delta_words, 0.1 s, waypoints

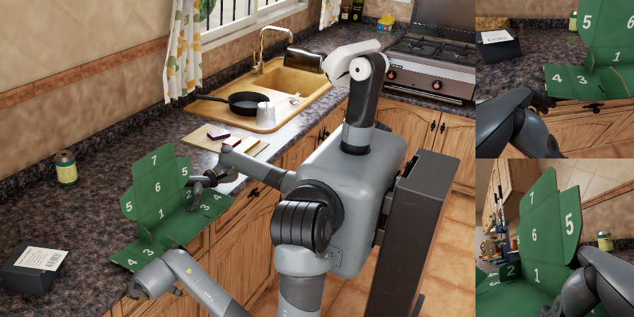R -155 939 1312, -34 52 -78, -90 -44 9, 52, tips 18 15 120, 27 83 125, 6 83 125, -16 83 121. L -176 963 957, 38 81 45, 90 -20 -40, 96, tips 17 13 122, 29 -106 124, 6 -107 125, -18 -107 121. Base. Camera 1866, 2 50 87, 100 -4 0

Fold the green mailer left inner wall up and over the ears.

R right 2 down 16 near 3 ccw 1 open 14t485484498i500497500m500500500r500500500 L up 28 away 5 tipnear 1 tipright 1 close 1t500500500i501499500m500500500r500500500 B500500500
